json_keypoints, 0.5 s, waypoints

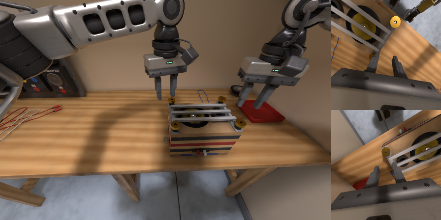R 389 -249 1108, 0 0 -100, 21 98 0, 36. L 438 -2 1109, -1 0 -100, -39 92 0, 36. Base. Head 0 40. Camera 125 0 1303, 77 0 -64, 0 -100 0
{"right": {"points": [388.5, -249.2, 1227.8, 383.2, -276.5, 1107.7, 394.9, -221.7, 1107.8]}, "left": {"points": [438.7, -2.3, 1229.1, 426.9, 23.9, 1109.3, 448.9, -27.9, 1109.0]}, "base": [0.0, 0.0, 0.000], "head": [-0.002, 0.700]}

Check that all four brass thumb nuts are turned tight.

{"right": {"points": [361.0, -235.0, 1217.8, 364.2, -262.9, 1097.8, 358.0, -207.2, 1097.8]}, "left": {"points": [486.3, -28.1, 1219.1, 460.3, -16.3, 1099.2, 511.5, -39.8, 1099.0]}}
